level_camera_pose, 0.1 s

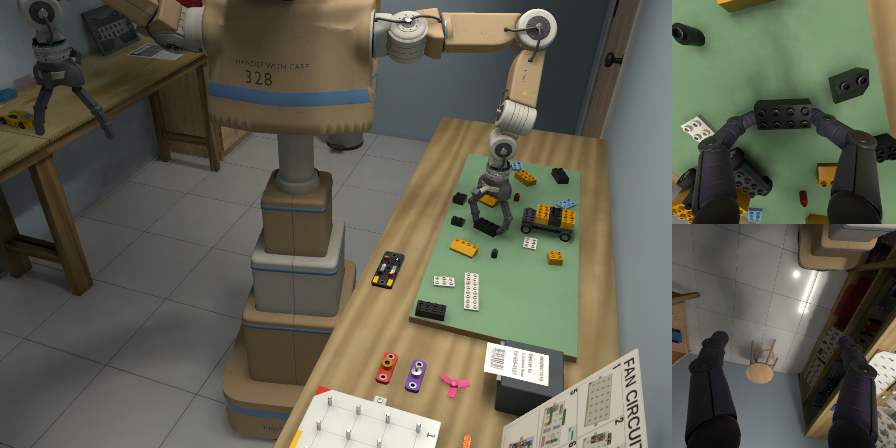R -524 488 1038, 0 100 0, 99 0 -12, 126, tips 0 -74 146, 0 74 147. L 404 852 1238, 0 100 0, -67 0 74, 57, tips 0 36 146, 0 -37 146. Base. Camera 892, 0 57 82, 100 0 0
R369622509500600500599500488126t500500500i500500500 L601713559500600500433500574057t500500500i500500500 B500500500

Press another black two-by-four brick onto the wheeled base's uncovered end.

L601709559500600500434500575042t500467489i500548481
